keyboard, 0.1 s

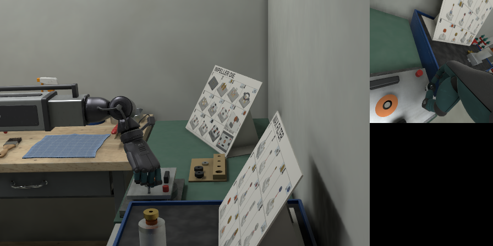R -130 588 1391, -8 98 16, 59 18 -79, 4, tips 17 29 104, 18 64 105, 7 34 78, -8 30 71, -17 31 63. Base. Camera 1573, -1 28 96, 100 4 0

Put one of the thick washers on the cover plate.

> d1 f2 x3
